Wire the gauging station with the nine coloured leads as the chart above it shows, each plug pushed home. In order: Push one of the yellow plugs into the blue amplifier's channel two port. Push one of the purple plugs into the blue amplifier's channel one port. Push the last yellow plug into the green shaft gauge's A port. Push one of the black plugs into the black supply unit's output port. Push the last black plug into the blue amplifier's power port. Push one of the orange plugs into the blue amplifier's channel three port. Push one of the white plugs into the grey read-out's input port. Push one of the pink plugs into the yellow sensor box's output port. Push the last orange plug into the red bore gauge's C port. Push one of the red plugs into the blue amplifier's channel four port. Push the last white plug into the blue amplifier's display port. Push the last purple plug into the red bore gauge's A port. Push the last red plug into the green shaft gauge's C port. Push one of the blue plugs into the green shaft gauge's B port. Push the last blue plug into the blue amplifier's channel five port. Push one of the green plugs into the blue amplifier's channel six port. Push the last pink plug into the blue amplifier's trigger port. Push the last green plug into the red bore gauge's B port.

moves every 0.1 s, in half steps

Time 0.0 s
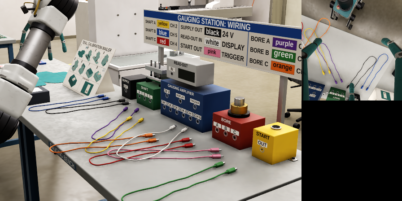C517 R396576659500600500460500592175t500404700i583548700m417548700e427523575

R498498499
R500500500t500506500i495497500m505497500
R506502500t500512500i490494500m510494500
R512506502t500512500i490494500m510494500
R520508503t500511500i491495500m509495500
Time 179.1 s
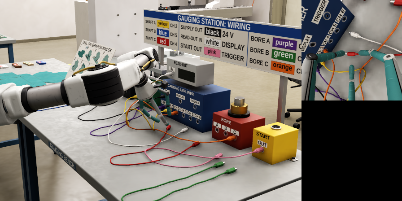C517 R509640649542583538438556445044t500472700i525514700m475514700e463575535

R506498494501464498500
R508498494501460498500e498530468
R510496495501458498500e499530472
R511496493500456500500e499530477
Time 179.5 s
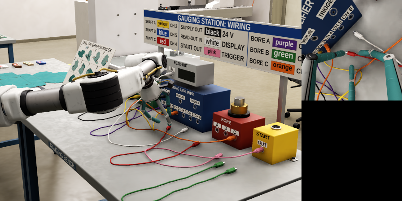C517 R510640649533582546452557433044t500472700i525514700m475514700e463579530

R508498494500456500500e501536479
R510496495500456500500
R508498496501458498500
R508498496501462498500
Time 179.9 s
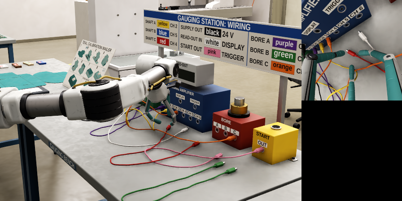C517 R511640648521583552470556423044t500472700i525514700m475514700e463584527

R505498497500468500500
R503496499500480500500
hold
hold
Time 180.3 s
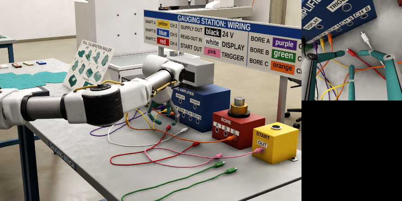C517 R512640648515583554478556420044t500472700i525514700m475514700e464587527

hold
hold
R501514511t500503500i497498500m503499500
R503530522500498500500t500505500i495497500m505497500
R504544531t500505500i495497500
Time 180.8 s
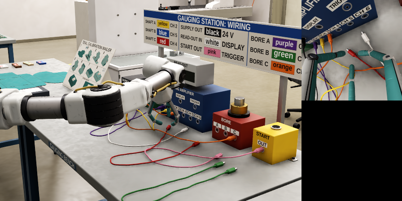C517 R512641648515582555479557420040t500474700i523513700m477514700e464588529

R504546531t500505500i495497500m504497500
R503538522t500505500i495497500m504497500
R502530513t500505500i495497500m505497500
R500522506t500505500i495497500m505498500
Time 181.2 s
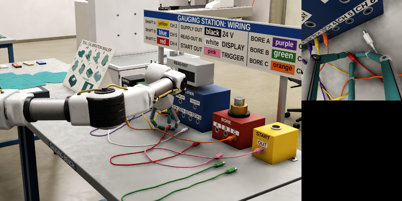C517 R513649653514583555479556420024t500481700i516508700m483509699e465591532

R499514502t500505500i495498500m505498500
R497512501t500505500i495499500m504499500
R497512501500500500500t500501500i495499501m504500501
Rt500504499i496499499m504500499
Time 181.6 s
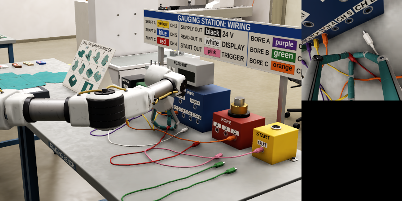C517 R513649653515582555479557421015t500484700i511504700m487505699e465591532

Rt500508497i492497497m508498497
Rt500509497i492498497
R497508501
R497500501m507498498
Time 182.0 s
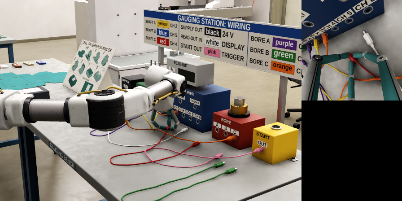C517 R513649653515582556479558421013t500485699i511504699m488505698e465592532

R497488501
R497472501
R496456499
R496446499t500503499i489496495m510495496
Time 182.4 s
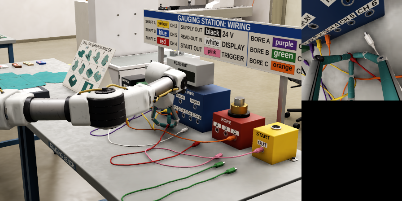C517 R513646653514582555479557420010t500490698i511504699m488505699e465590533

R496446499i487495495m512494495
R497462501t500504499i486494494m514494495
Rt500505498i486494494m516495494
Rt500506498i484494494m517495494
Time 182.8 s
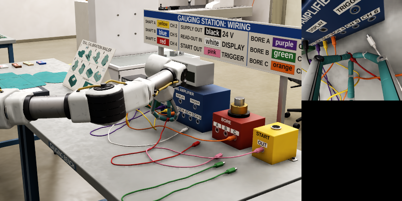C517 R513640653514582555479557420009t500490698i510504699m488504698e465588533

Rt500507498i482494493m518494493
Rm519494493
hold
R495496503501504498500t500509497i478492491m523492491
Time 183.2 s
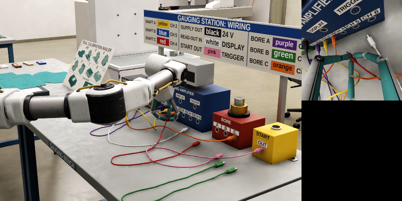C517 R513640653514582555479557420008t500491698i510504699m489504698e465588533

R494496504503512497500i476491490m524491490
R495496509506522496500t500510496i474491489m526490489e496486492
R494498511508532494500i474491488
R493498515509538492500
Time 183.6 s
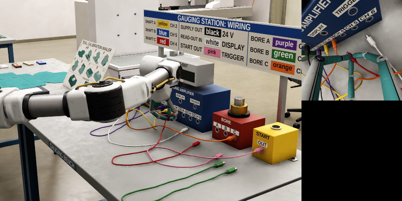C517 R514640654523580555471560425007t500493697i510504698m489504698e465585532

R492498516509542492500t500508497i473491488m527491488
R492498518509544492500
R494498519511544493500
R496500520511544491500i473492488m527492489
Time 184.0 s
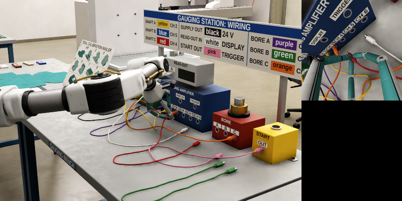C517 R514640657540576552457565438007t500493697i510504698m489504698e464580533

R498500518511544491500t500507498
R498500518511544491500i472493488e503474541
R499500516509546492500m527492488e504474546
R499500515509542492500i473494488m527493489e503476547
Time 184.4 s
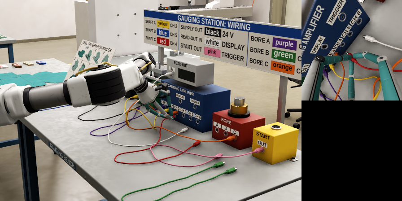C517 R515640659555571545446571454007t500493697i510504699m489505698e464576538

R502498513509538492500t500506498e504486546
R503498509506528494500
R502498507
Rt500505499m527493489
